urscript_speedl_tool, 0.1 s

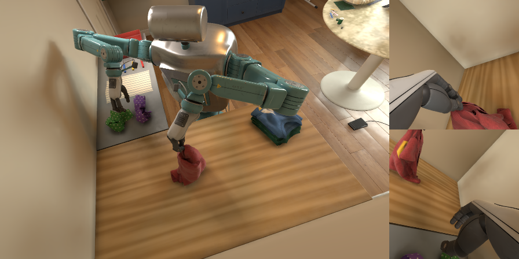R -398 622 571, 0 100 0, -20 0 -98, 41, tips 15 19 124, 21 75 125, 4 75 125. L -112 545 296, -8 99 -14, 50 17 85, 0, tips 16 -40 126, 21 -52 126, 6 -48 124. Base. Camera 818, -10 83 55, 99 12 0

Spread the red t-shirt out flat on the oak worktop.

speedl(in_tool([0.000, 0.000, 0.000, 0.00, 0.00, 0.00]), a=5) # right
rq_move(144) # right
set_thumb([0.000, 0.000, 0.000]) # right
set_index([0.000, 0.000, 0.000]) # right
set_middle([0.000, 0.000, 0.000]) # right
speedl(in_tool([-0.068, 0.031, 0.000, 0.01, -0.07, -0.07]), a=5) # left
rq_move(255) # left
set_thumb([0.000, 0.000, 0.000]) # left
set_index([0.000, 0.000, 0.000]) # left
set_middle([0.000, 0.000, 0.000]) # left
set_base([0.000, 0.000, 0.00])
